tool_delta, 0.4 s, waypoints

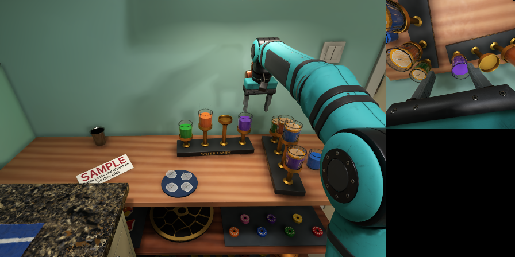R 240 388 774, 0 100 9, -100 0 -5, 72. Base. Camera 609, -1 53 85, 100 2 0

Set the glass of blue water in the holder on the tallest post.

R568346449500500504503 B500500500
